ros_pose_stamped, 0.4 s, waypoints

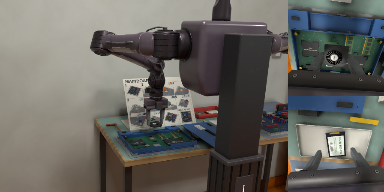R 394 -362 90, -1 0 -100, 99 15 -1, 76. L 337 133 102, 0 0 -100, 1 -100 0, 61. Base. Camera -911 690 570, 90 -36 -24, -36 -93 2
right_pose: {position: {x: 0.3937, y: -0.3622, z: 0.0903}, orientation: {x: -0.651, y: -0.759, z: 0.002, w: 0.003}}
right_gripper: {position: 0.0760}
left_pose: {position: {x: 0.3374, y: 0.1335, z: 0.1024}, orientation: {x: -1.000, y: -0.006, z: 0.001, w: 0.002}}
left_gripper: {position: 0.0606}
base: {forward: 0.0000, left: 0.0000, turn_left: 0.000}

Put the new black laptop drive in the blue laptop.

right_pose: {position: {x: 0.3957, y: -0.3675, z: 0.0579}, orientation: {x: -0.651, y: -0.759, z: 0.001, w: -0.001}}
left_pose: {position: {x: 0.3376, y: 0.1340, z: 0.1024}, orientation: {x: -1.000, y: -0.006, z: 0.001, w: 0.001}}
left_gripper: {position: 0.0508}
base: {forward: 0.0000, left: -0.0001, turn_left: 0.000}
